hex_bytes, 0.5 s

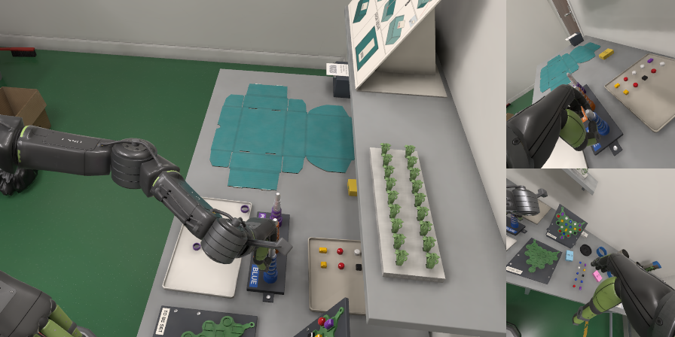R -271 579 280, 0 100 0, 95 0 -30, 96, tips 15 -12 123, 21 106 124, 4 106 125, -13 107 122, -28 104 102. L 49 825 586, 25 97 0, -29 7 -96, 9, tips 17 -27 106, 18 -57 108, 6 -44 69, -10 -41 61, -21 -40 55. Base. Camera 913, 1 69 72, 100 -1 0

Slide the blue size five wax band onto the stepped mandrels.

7FC8028018008008000008008008008008008008008008008008008008008008007497F57FE800800800E057FC83A8137F57B2818800800800800800800800800800800800800
